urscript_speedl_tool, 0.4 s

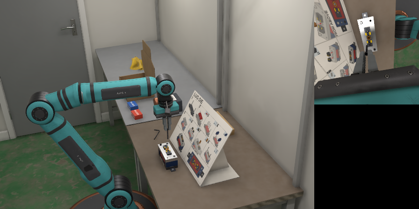R -12 925 1558, 0 100 2, -95 1 -30, 8. Base. Camera 1108, -3 46 89, 100 6 0

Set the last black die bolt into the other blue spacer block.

speedl(in_tool([0.109, 0.068, 0.073, -0.02, 0.01, -0.84]), a=5)
rq_move(255)
set_base([0.000, 0.000, 0.000])
